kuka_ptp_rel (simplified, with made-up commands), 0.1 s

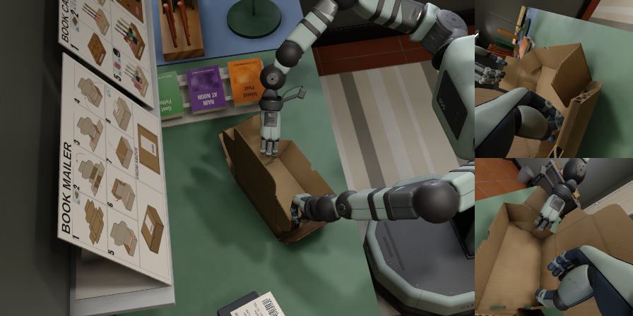R joints 115 30 54 82 24 -30 -95, 584 -91 136, 11 3 -99, 27 96 6, 33, tips 12 16 104, 18 62 105, 4 62 105, -10 63 102. L joints 118 25 34 95 7 -15 -102, 553 104 53, 28 9 -96, -11 99 6, 0, tips 9 -37 103, 18 -34 101, 3 -46 106, -7 -26 94. Torso joints 635. Base. Camera 802 930 1653, -6 -55 -83, -97 21 -7

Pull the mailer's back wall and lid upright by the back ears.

R: PTP_REL {A1 -0.43, A2 -1.93, A3 -1.38, A4 -3.53, A5 -0.89, A6 -3.58, A7 -3.47}
R: GRIP(33.5)
